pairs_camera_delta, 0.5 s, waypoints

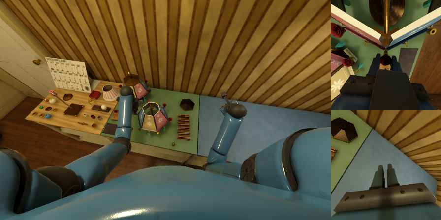R 402 -23 737, 28 -13 95, 75 -59 -30, 13. L -237 10 857, -1 53 85, -36 79 -50, 31. Base. Camera 884, 0 -54 -84

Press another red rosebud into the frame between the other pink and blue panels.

R: position x=+0 y=+0 z=+0 | L: position x=+1 y=+7 z=+12 rotation rx=-0.5 ry=+0.0 rz=+0.0 grip=-9 | base forward=+0 left=+0 turn_left=+0.0
